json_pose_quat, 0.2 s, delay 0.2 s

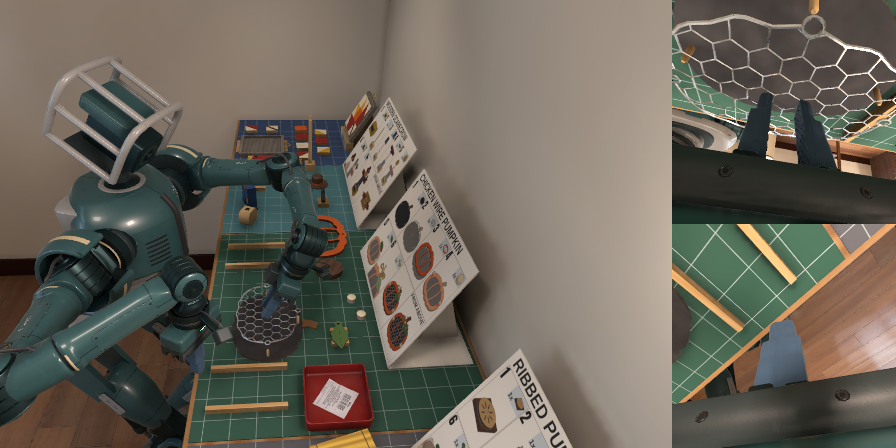R 332 -319 108, 0 -1 -100, -23 -97 1, 0. L 394 -90 58, -44 -14 -89, 31 -95 0, 22. Base. Camera 683 -907 863, -14 82 -55, 98 19 4
{"right": {"position": [0.332, -0.319, 0.108], "rotation": [0.004, 0.994, -0.113, -0.002], "gripper": 0.000}, "left": {"position": [0.394, -0.090, 0.058], "rotation": [0.036, 0.959, 0.153, -0.234], "gripper": 0.022}, "base": [0.000, 0.000, 0.000]}

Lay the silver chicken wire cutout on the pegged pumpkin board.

{"left": {"position": [0.393, -0.089, 0.045], "gripper": 0.000}}
